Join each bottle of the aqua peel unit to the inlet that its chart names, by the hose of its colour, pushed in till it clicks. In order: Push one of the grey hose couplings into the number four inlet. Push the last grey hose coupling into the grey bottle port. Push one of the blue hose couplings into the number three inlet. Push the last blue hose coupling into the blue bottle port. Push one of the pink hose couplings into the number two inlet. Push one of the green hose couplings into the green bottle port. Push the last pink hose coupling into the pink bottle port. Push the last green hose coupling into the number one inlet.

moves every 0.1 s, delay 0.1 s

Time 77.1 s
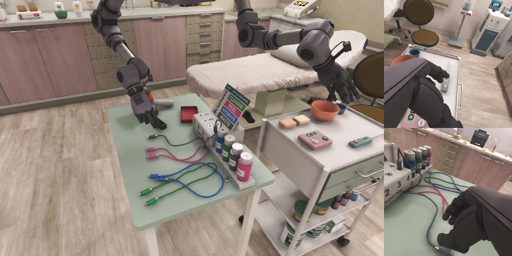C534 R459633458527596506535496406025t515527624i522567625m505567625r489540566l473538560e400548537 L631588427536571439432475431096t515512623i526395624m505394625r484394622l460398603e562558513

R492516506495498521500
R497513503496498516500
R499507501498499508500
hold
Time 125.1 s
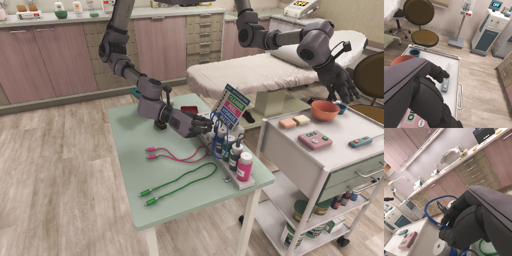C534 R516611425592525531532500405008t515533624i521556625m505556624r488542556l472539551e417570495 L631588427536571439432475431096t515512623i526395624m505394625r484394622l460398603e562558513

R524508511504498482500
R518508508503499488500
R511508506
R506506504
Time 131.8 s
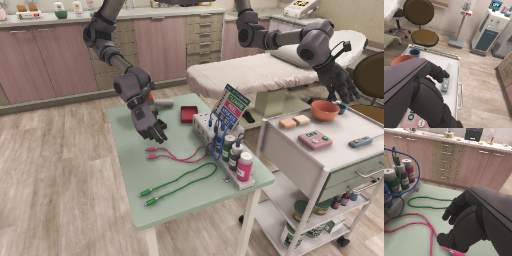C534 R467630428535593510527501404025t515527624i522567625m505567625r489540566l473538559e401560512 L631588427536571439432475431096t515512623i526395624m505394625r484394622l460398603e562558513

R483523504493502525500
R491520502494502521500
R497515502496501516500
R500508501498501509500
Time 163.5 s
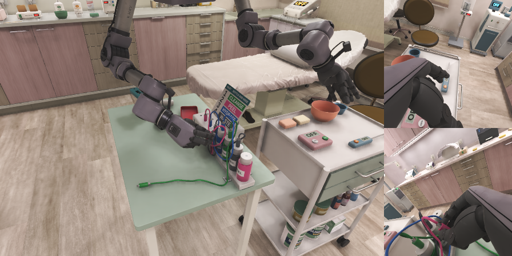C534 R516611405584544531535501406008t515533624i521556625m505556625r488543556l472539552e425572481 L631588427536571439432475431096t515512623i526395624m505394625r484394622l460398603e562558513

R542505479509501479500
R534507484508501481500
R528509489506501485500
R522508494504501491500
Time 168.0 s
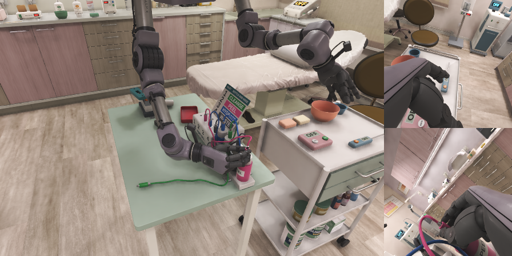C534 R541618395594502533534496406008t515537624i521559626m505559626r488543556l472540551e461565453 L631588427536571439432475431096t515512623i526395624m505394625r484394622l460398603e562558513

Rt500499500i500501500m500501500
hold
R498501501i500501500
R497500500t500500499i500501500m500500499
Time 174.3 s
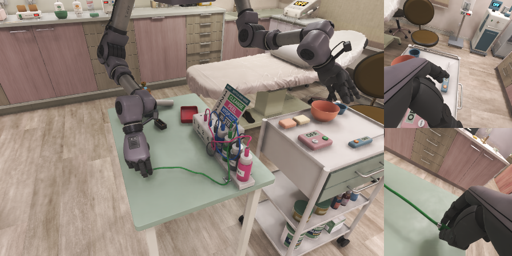C534 R463638397513599505524502403008t514533624i521556626m505556625r488542556l472540551e415569489 L631588427536571439432475431096t515512623i526395624m505394625r484394622l460398603e562558513

R522479550510495475500
R523483550510496475500
R524486551510496475500
R524489552510495475500
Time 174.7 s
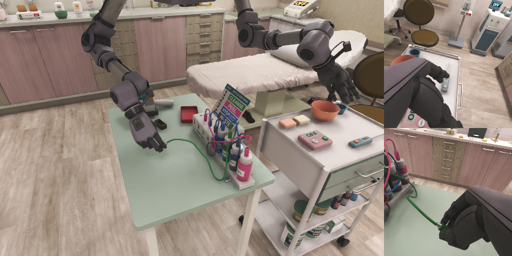C534 R474628419546587519531504405008t514533624i521556626m505556625r488542556l472540551e400560498 L631588427536571439432475431096t515512623i526395624m505394625r484394622l460398603e562558513

R525491552510495475500
R526494552510496475500
R526497551510496476500
R527499551510495476500
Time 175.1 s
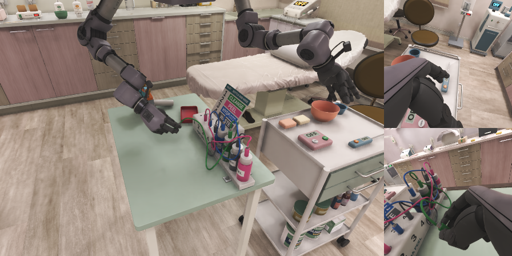C534 R485624442572561533539504408008t514533624i521556626m505556625r488542556l472540551e396556505 L631588427536571439432475431096t515512623i526395624m505394625r484394622l460398603e562558513

R528500551510495475500
R527502545509496475500
R525505539509496475500
R522507530508496479500
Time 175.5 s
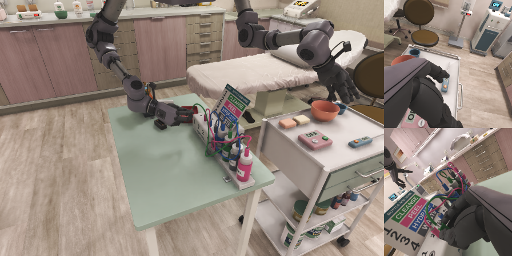C534 R498623464586527544545501411008t514533624i521556626m505556625r488542556l472540551e402561511 L631588427536571439432475431096t515512623i526395624m505394625r484394622l460398603e562558513

R518508522506496485500
R514508515503498491500
R510506508
R505504504
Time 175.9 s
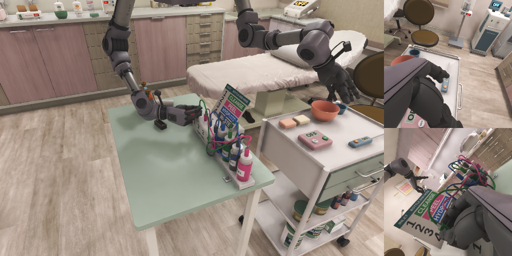C534 R506625474587503549549498413008t514533624i521556626m505556625r488542556l472540551e416568514 L631588427536571439432475431096t515512623i526395624m505394625r484394622l460398603e562558513

R501501501500499500500
Rt507538481m500481489r500501500
hold
hold
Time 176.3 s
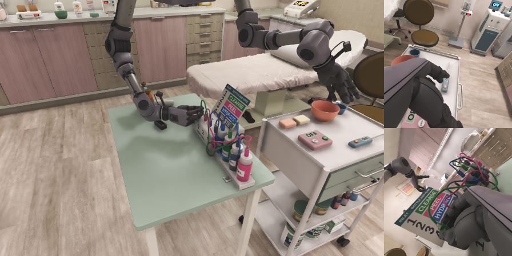C534 R507626475587502549549497413008t515533624i521556626m505556625r488542556l472540551e417569514 L631588427536571439432475431096t515512623i526395624m505394625r484394622l460398603e562558513

R500502499
R500504498
R501504498
R500504499
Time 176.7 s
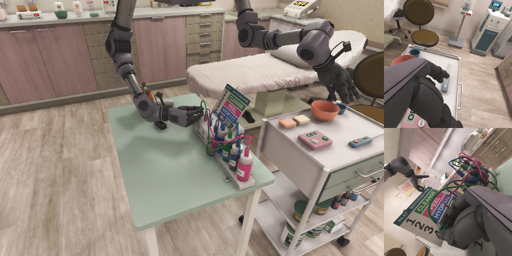C534 R507627475587502549549497413008t515533624i521556626m505556625r488543556l472540551e418570513 L631588427536571439432475431096t515512623i526395624m505394625r484394622l460398603e562558513

R500504500
R500503500
R500503501
R499504501
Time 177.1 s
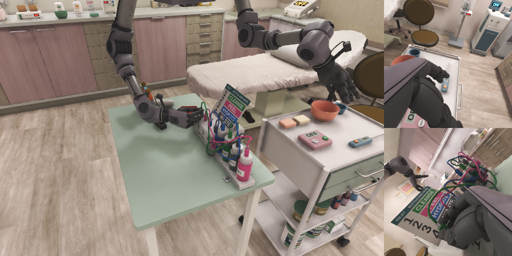C534 R508628474587502549549497413008t516533624i521556626m505555625r488543556l472540551e419570513 L631588427536571439432475431096t515512623i526395624m505394625r484394622l460398603e562558513

R499504502
R499505503
Rt504538481i498477489m500483490
hold
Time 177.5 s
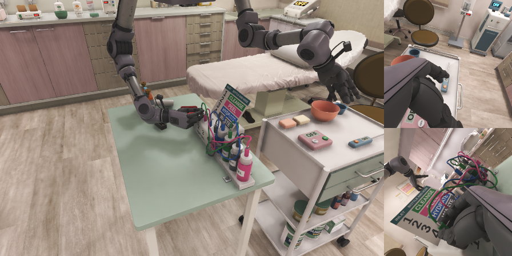C534 R508629474587502549549497413008t516534624i521557626m505555625r488543556l472540551e420571512 L631588426536571439432475431096t515512623i526395624m505394625r484394622l460398603e562558513

hold
R497505504
R496508506
R496510507
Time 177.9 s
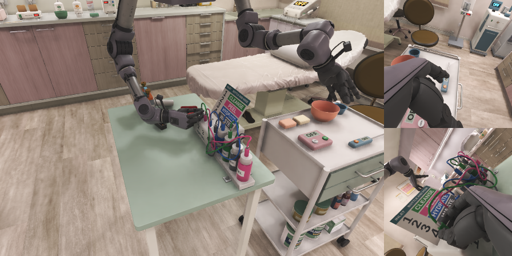C534 R507629475587501549549497413008t516534624i521557626m505556625r488543556l472540551e420571512 L631588426536571439432475431096t515512623i526395624m505394625r484394622l460398603e562558513

R495511508t503537482m500481489
R495512509t504538480i498478490m500481489
R495512509
R495509509
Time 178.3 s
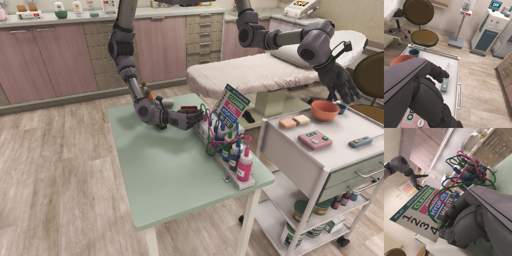C534 R507631475587501549549496413008t516535624i521558626m505558626r488543556l472540551e421571512 L631588426536571439432475431096t515512623i526395624m505394625r484394622l460398603e562558513

R494509509
R494509509
hold
hold
R496506507
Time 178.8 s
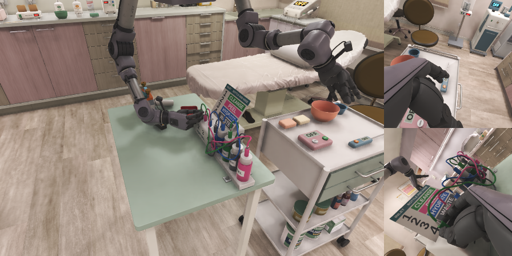C534 R507631476587501549549495413007t517537624i522560627m505559626r488543556l472540551e421571512 L631588426536571439432475431096t515512623i526395624m505394625r484394622l460398603e562558513

R497504505
R498501503
R499499501
hold
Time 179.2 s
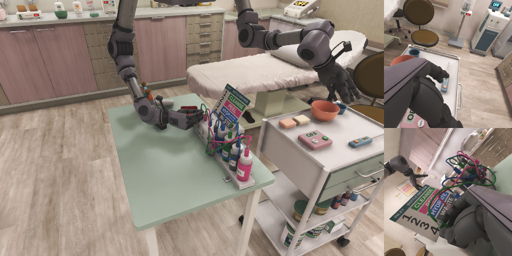C534 R507630475587502549549496413007t515537624i521559627m505559626r488543556l472540551e420571512 L631588427536571439432475431096t515512623i526395624m505394625r484394622l460398603e562558513

R499500501
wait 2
R499501501t503519493i499487496m500489495
R498501500t501500500i500499500m500499500
Rt500499500i500501500m500501500
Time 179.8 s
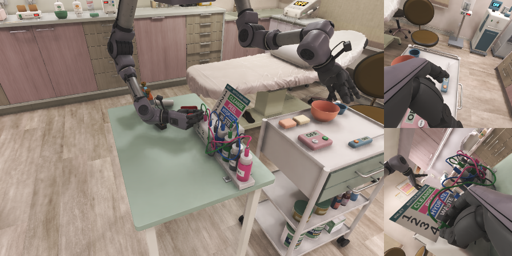C534 R507630475587502549549497413008t515536624i521559627m505559626r488543556l472540551e420571512 L631588427536571439432475431096t515512623i526395624m505394625r484394622l460398603e562558513

hold
Rt500500499i500501499m500500499
R498500500m500500499
R495499498t500496499i500504499m500504499
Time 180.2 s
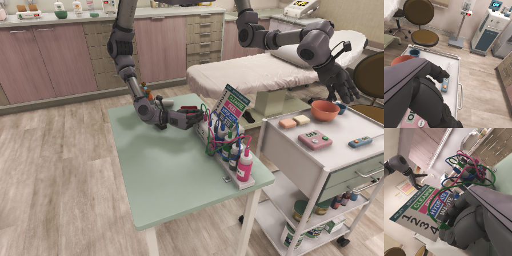C534 R507631475587502549549497413013t515534624i522562627m505561627r488543556l472540551e420571512 L631588427536571439432475431096t515512623i526395624m505394625r484394622l460398603e562558513

R492497495500500501500t500493501i501508499m500507499r500498505l500499504
R487493490499500503500t500490501i501509499m500509499r500497506
R482489484497500506500i501506500r500497507l500499505
R477483477496500510500i500502500m500503500r500499506l500499504
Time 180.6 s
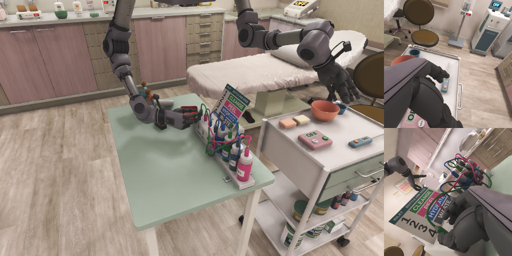C534 R502628472587506549549498413028t515527624i522570625m505569625r489540561l473539555e416569511 L631588427536571439432475431096t515512623i526395624m505394625r484394622l460398603e562558513

R475477472495500512500l500499504
R477472470494500513500i500499500m500499500
R481471471495501513500
R487475475495501512500r500500501
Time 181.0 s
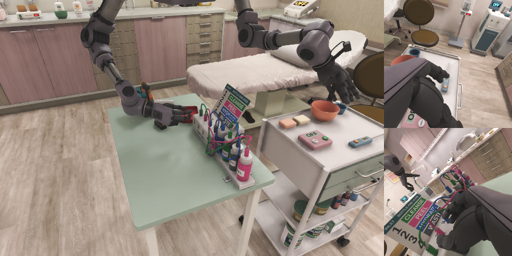C534 R492619460584526548550500413031t515524624i523570626m505570625r489540565l473538559e398559504 L631588427536571439432475431096t515512623i526395624m505394625r484394622l460398603e562558513

R491479480495500512500
R494485486495500511500
R497490491496501507500
R500494496498501503500
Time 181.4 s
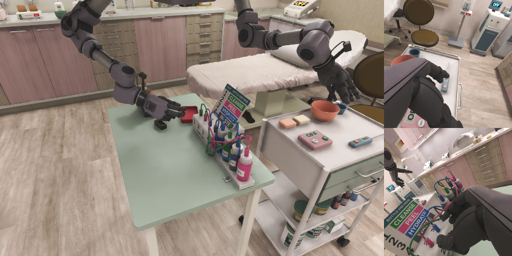C534 R487611452578543546550503413031t515524624i523570626m505570625r489540566l473538559e386547495 L631588427536571439432475431096t515512623i526395624m505394625r484394622l460398603e562558513

R500498499
hold
hold
hold
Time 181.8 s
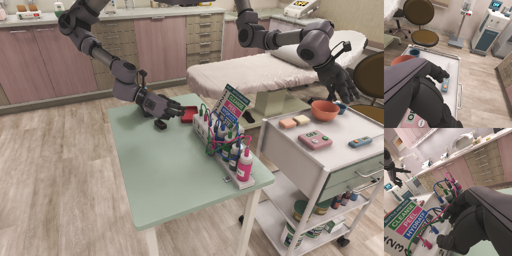C534 R487610451577545545549503413031t515524624i523570626m505570625r489540566l473538559e385545494 L631588427536571439432475431096t515512623i526395624m505394625r484394622l460398603e562558513

hold
hold
hold
hold
